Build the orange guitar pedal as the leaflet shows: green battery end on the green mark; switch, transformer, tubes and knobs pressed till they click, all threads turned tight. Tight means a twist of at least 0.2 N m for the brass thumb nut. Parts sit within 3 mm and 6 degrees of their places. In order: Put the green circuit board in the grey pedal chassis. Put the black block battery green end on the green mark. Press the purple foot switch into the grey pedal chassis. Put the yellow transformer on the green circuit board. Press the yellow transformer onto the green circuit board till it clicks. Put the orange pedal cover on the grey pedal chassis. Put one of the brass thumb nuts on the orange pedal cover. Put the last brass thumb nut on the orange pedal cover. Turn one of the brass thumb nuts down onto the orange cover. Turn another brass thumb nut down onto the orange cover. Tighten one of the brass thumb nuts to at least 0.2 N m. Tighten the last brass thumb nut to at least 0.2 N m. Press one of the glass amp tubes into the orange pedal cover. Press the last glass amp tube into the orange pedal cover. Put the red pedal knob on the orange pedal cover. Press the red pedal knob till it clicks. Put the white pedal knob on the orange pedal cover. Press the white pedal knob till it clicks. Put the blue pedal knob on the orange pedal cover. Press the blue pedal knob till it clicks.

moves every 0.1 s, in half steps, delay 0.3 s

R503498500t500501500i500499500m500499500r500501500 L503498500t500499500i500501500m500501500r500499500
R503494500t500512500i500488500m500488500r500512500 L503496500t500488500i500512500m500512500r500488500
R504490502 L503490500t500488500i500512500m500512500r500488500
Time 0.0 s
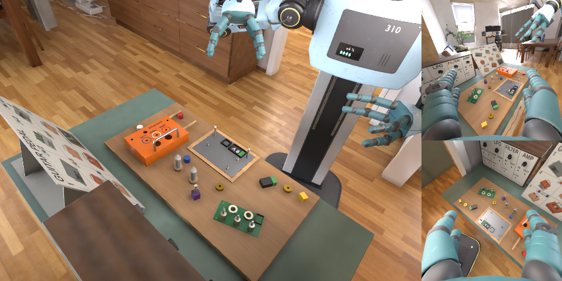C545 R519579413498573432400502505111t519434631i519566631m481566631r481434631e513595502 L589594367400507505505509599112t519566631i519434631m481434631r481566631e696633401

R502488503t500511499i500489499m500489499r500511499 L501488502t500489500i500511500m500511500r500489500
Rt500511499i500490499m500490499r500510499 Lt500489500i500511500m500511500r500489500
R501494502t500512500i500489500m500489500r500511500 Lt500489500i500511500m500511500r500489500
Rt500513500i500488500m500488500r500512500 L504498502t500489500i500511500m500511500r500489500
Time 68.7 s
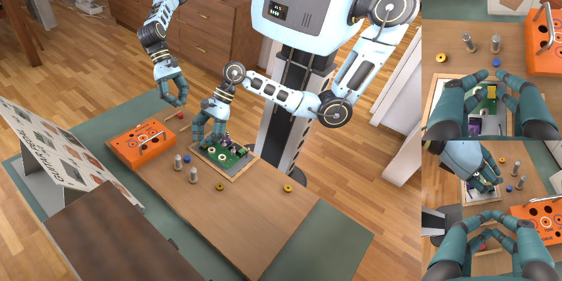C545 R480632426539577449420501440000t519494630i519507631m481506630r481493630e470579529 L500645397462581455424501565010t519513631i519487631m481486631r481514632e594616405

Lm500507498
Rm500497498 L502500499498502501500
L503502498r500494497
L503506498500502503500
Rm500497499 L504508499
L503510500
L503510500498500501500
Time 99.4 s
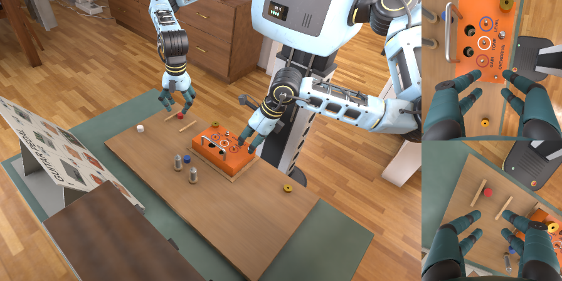C545 R480637428500600504599500489034t519475631i519525631m481525631r481475631e462579501 L538637387481597513564502577034t519525631i519475631m481475631r481525631e621586361

R550498473501366502500e500488452 L587544427487560490500
R553498471501368502500 L557552453491540495500
R557500468500368503500 L531550475
R558500467500366503500 L514534492
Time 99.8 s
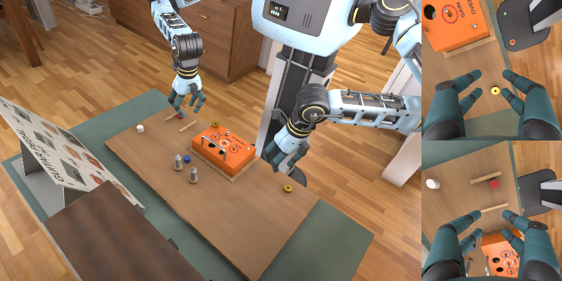C545 R486637425497600505585500552034t519475631i519525631m481525631r481475631e463578494 L555639373493599511589501546034t519525631i519475631m481475631r481525631e634576360

R560498466500368503500
R559498469500376503500 L501506502499500498500
R556498471500388503500
R547498479498412501500
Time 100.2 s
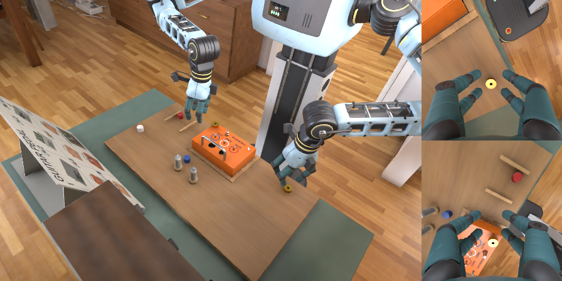C545 R495637419493600502528500596034t519475631i519525631m481525631r481475631e463577486 L562647367497600509595500530034t519525631i519475631m481475631r481525631e638575361

R535500486498436501500
R522498493500462500500
R510498497500480500500
hold
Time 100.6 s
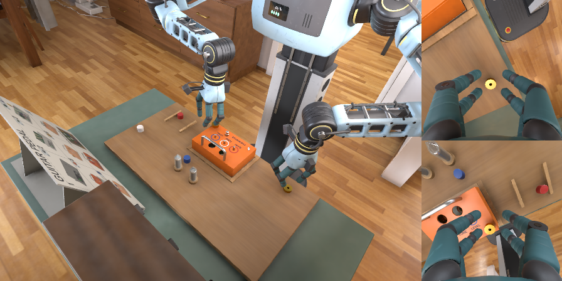C545 R505637414492600497461500592034t519475631i519525631m481525631r481475631e465575478 L562648367498600508595500530034t519525631i519475631m481475631r481525631e638576361

R501500502
hold
hold
hold
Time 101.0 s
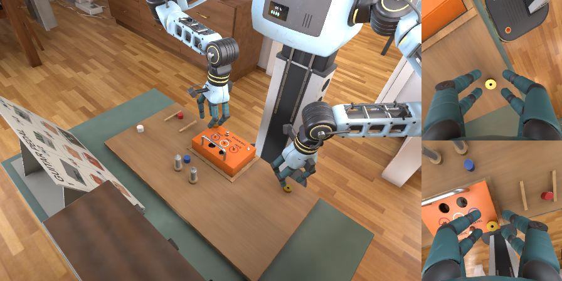C545 R507637413492600496450500586034t519475631i519525631m481525631r481475631e465575476 L562648367498600508595500530034t519525631i519475631m481475631r481525631e638576361

hold
L500500503
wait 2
L498516504
L498532504
L500540503
L501540502
hold
L501514502
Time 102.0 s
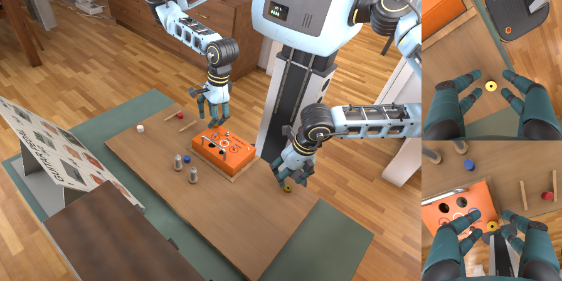C545 R507637413492600496450500586034t519475631i519525631m481525631r481475631e465575477 L562650367497600508595500530034t519525631i519475631m481475631r481525631e637577361

hold
Lt500495500i500504500m500505500r500495500
hold
Lt500495500i500504500m500505500r500495500
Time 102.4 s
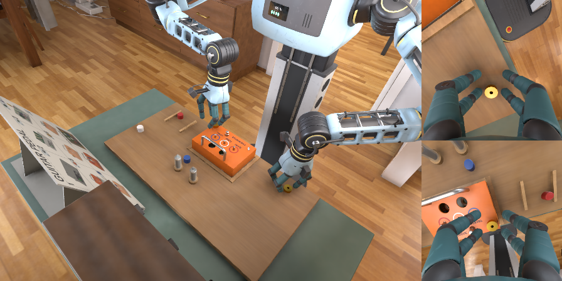C545 R507637413492600496450500586034t519475631i519525631m481525631r481475631e465575477 L562655367498600508595500530034t519525631i519475631m481475631r481525631e637579361

Lt500496500i500504500m500504500r500496500
Lt500496499i500506499m500506498r500493498
Lt500487495i500519493m500520492r500480492
L500498503t500499500i500501500m500501500r500499500
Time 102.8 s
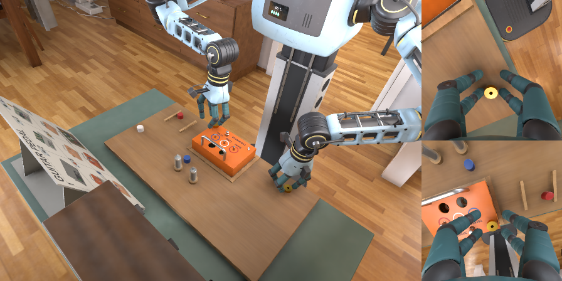C545 R507637413492600496450500586034t519475631i519525631m481525631r481475631e465575477 L562656367497600508595500530027t519521631i519478631m481479631r481521631e637579362

Lt500503502
hold
Lt500503501i500496502
Lm500502500
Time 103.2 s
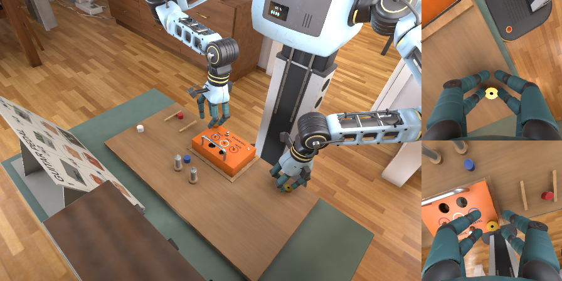C545 R507637413492600496450500586034t519475631i519525631m481525631r481475631e465575477 L562656367498600508595500530005t519511629i519490628m481482631r481517631e637579362

hold
hold
L501478502r500498500
L498456504m500502500
L488426514500502500500
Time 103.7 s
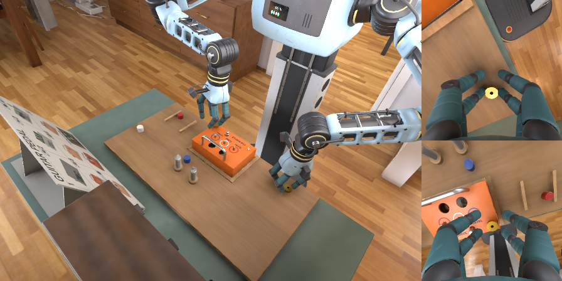C545 R507637413492600496450500586034t519475631i519525631m481525631r481475631e465575477 L562655367497600508595500530020t519518631i519482631m481481632r481519631e637579362

L473412531500504500500m500503499
L450420557500506500500e453502486
L427442582500508500500r500497499e420524486
L411466600502510499500m500503499
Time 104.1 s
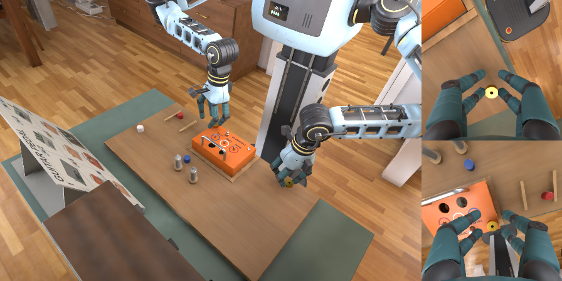C545 R507637413492600496450500586034t519475631i519525631m481525631r481475631e465575477 L561650368497600508595500530020t519518631i519482631m481481632r481519632e637577361

L404484608502512499500
L411494603503512500500
L421500590501510502500
L441506571r500497499
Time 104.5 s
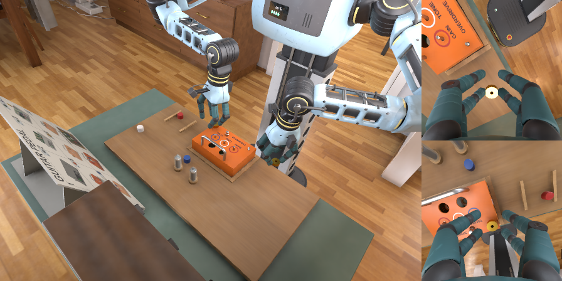C545 R507637413492600496450500586034t519475631i519525631m481525631r481475631e465575476 L551640378498600509597500526020t519518631i519482631m481482631r481519632e627580359

L460510549501504502500r500496498
L478508527
Lm500503498
L497502505
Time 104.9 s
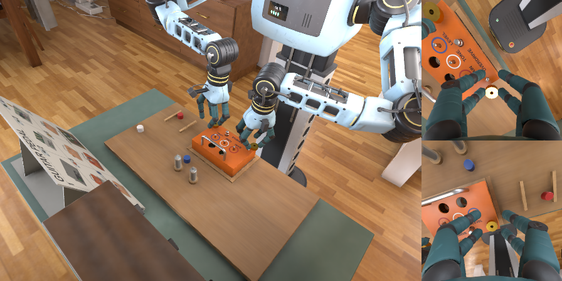C545 R506637413492600496450500586034t519475631i519525631m481525631r481475631e465575476 L537640394499600510598499520020t519518631i519482631m481482631r481518632e610587361

L500500503
Lm500504499
hold
hold
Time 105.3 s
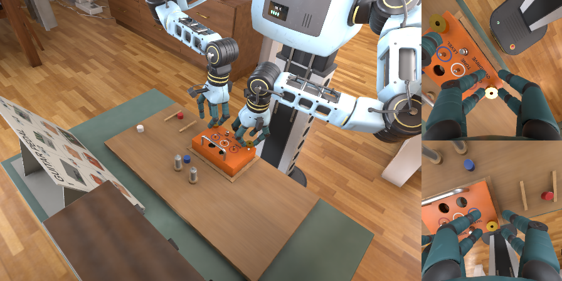C545 R506637413492600496450500586034t519475631i519525631m481525631r481475631e465575477 L535641396498599510598500520020t519518631i519482631m481482631r481518631e607588362

Lm500505499
L501500502
L501502502
L501508502r500496499
L501510502
L501512502
L501510502
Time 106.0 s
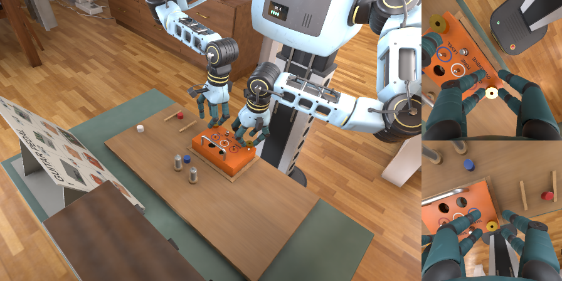C545 R506637413492600496450500586034t519475631i519525631m481525631r481475631e465575477 L535641396498599510598500520020t519518631i519482631m481482631r481518631e607588362

hold
Lr500495499
L501500502
hold
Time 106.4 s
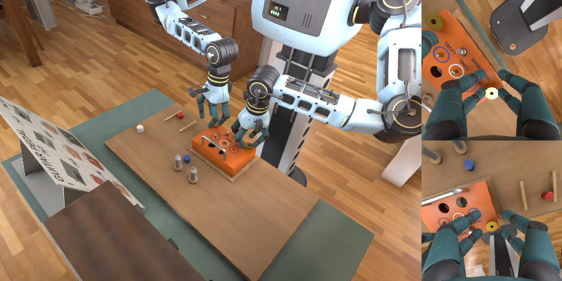C545 R506637413492600496450500586034t519475631i519525631m481525631r481475631e465575477 L535643396498599510598500520020t519518631i519482631m481482631r481518631e607589362

Lr500495499
hold
R501504502
R500516503 Lm500504500
R498524501
R498526501 Lr500494499
R500522500 Lm500504499
R501518502
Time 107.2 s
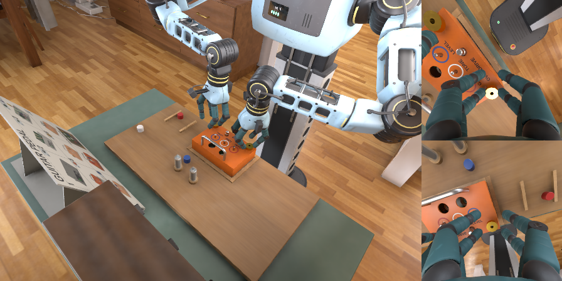C545 R506638413493600496450500586034t519475631i519525631m481525631r481475631e465575477 L535643396498599510598500520020t519518631i519482631m481482631r481518631e607589362

R501514502
hold
Lm500504498r500494498
hold
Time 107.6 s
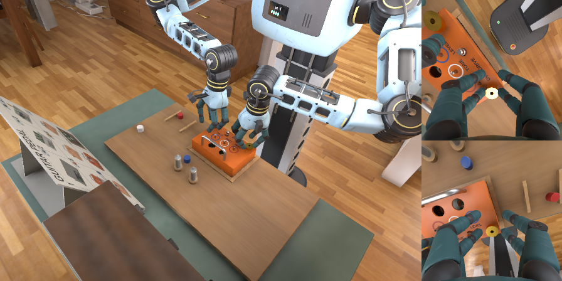C545 R506642413492600496450500586034t519475631i519525631m481525631r481475631e466577477 L535643396498599510598500520020t519518631i519482631m481482632r481518632e607589362

Rt500505500i500495500m500495500r500505500
hold
Rt500505500i500495500m500495500r500505500
hold
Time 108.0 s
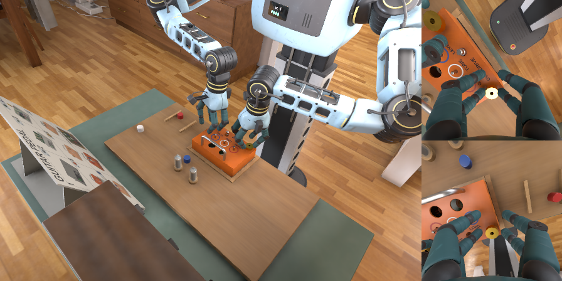C545 R506643413492600496450500586033t519475631i519525631m481525631r481475631e466577477 L535643396498599510598500520020t519518631i519482631m481482631r481518631e607589362

Rt500509497i500486495m500486495r500514495 Lr500494498
Rt500520491i500470485m500470485r500530485
Rt500527485i500461474m500459473r500541473
Rt500516491i500476484m500464478r500536478
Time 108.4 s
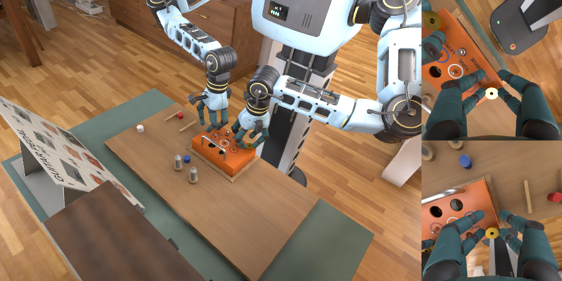C545 R506643413492600496450500586022t519481631i519519631m481520631r481481631e466577477 L535643396498599510598500520020t519518631i519482631m481482631r481518631e607589362

Rt500490505i500515507m500499501r500499501
Rt500489505 Lm500504499
Rm500500501 Lr500493497
hold
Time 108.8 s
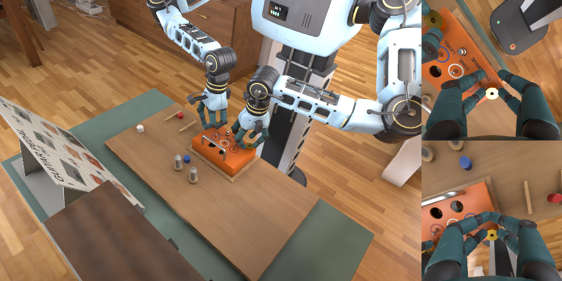C545 R506643413492600496450500587000t519493626i519503624m481516630r481485630e466577477 L535643396498599510598500520020t519518631i519482631m481483631r481518631e607589362

Rm500498500r500501500
Rm500497500
Rt500501500
R501500507500526500500i500499500r500502500 L504498502497526500500r500493498
R498500514500572500500m500496499 L512496503497572500500
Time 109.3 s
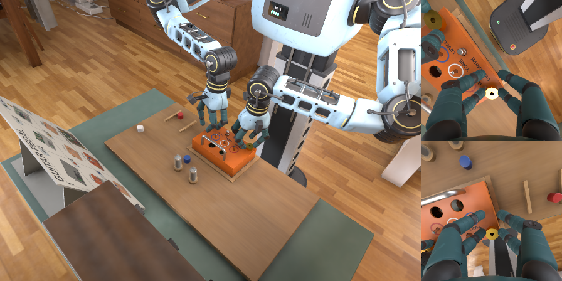C545 R506643413492600496450500586019t519482631i519517631m481519632r481482631e466577477 L535643396498599510598500520020t519518631i519482631m481483631r481518631e607589362

R498500520500614500500r500503500 L518496501496614501500
R500500523500640500500 L523496497498640501500
R504500522500650500500m500495498r500503499 L521496491500652500500e488464481
R507500522500654500500i500501500r500503499 L520498487500656500500r500492498e485460481
